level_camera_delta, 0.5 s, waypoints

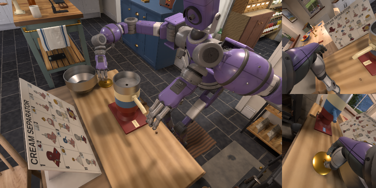R -204 600 784, 0 100 0, 16 0 -99, 25, tips 15 27 124, 21 67 125, 4 67 125, -13 68 122. L 100 402 336, 0 100 0, 80 0 60, 96, tips 15 26 115, 21 -119 116, 4 -120 117, -12 -120 113. Base. Camera 667, 3 69 73, 100 -4 0

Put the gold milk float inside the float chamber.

R501521499500500500501t500500500i500500500m500500499r500500500 Lt499500501i500499499m500500500r500499500
